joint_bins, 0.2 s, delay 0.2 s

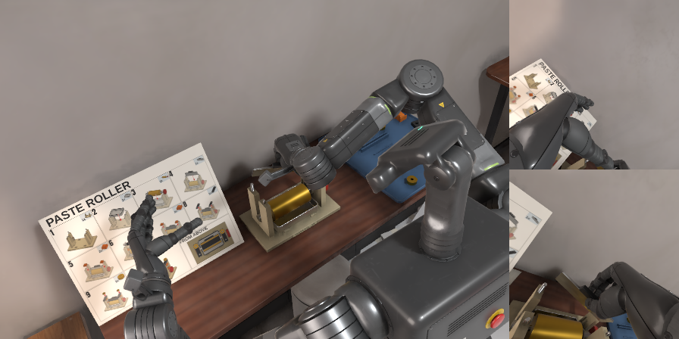R joints 123 6 -98 108 58 -102 112, 484 39 201, 41 -9 -91, 88 -22 42, 7, tips 16 34 125, 21 57 126, 4 56 125, -13 52 122, -28 53 110. L joints 36 37 54 129 87 -91 86, 355 367 360, 47 -88 7, -88 -47 -3, 96, tips 15 12 123, 21 -106 124, 4 -106 125, -13 -107 122, -28 -104 102. Torso joints 228. Base. Camera -253 456 1002, 66 -30 -69, -51 -85 -11

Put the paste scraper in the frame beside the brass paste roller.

122 127 122 132 120 128 133 0 128 128 128 128 128 128 128 128 128 128 128 128 128 128 128 128 128 128 128 128 128 128 255 128 128 128 128 128 128 128 128 128 128 128 128 128 128 128 128 128 128 128
